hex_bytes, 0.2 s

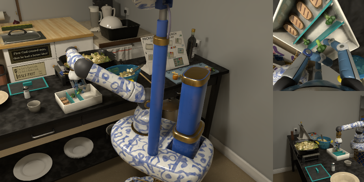R -348 771 1342, 5 100 2, 64 -4 77, 38, tips 0 28 102, 22 11 148, -25 13 149. Base. Camera 1690, 1 50 87, 100 -2 0

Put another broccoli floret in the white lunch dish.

7C183B80385E82E809BC9800800800800800800800800800800800800
